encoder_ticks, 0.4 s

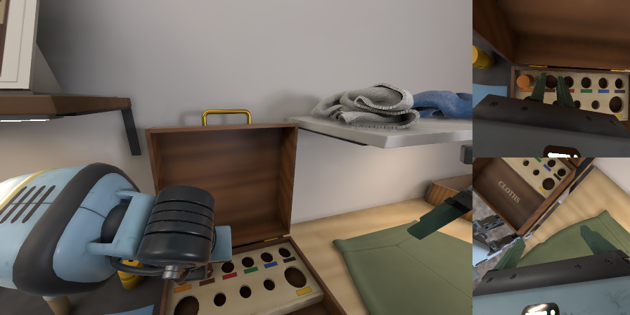R joints 52 88 20 129 123 -95 -14, 350 -336 179, 21 40 -89, 88 -47 -1, 110. L joints 139 19 -91 117 -106 89 -85, 488 17 85, 51 -4 -86, -6 -100 1, 21. Torso joints 304. Base. Head -9 20. Camera 237 -14 395, 93 -14 -34, -15 -99 0
2643,3052,2280,3513,3447,971,1894,110,3625,2267,1015,3381,842,3063,1080,21,304,0,0,2048,1951,2276

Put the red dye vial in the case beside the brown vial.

2643,3051,2280,3513,3447,970,1894,110,3623,2267,1015,3379,846,3062,1078,36,304,0,0,2048,1951,2276
